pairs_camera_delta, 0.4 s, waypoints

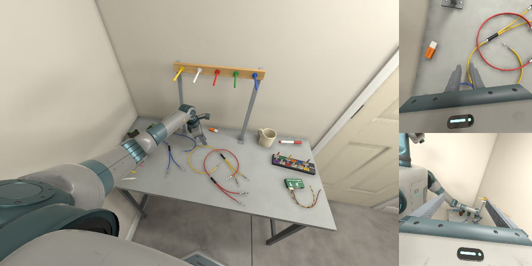R 302 23 167, -85 -34 41, 52 -70 49, 128. L 30 49 994, 35 59 73, 15 73 -66, 26. Camera 814, 0 -67 -74

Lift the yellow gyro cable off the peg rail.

R: position x=+0 y=+0 z=+0 rotation rx=+0.0 ry=+0.0 rz=+0.0 | L: position x=-3 y=+13 z=+7 rotation rx=-0.1 ry=+1.3 rz=+1.6
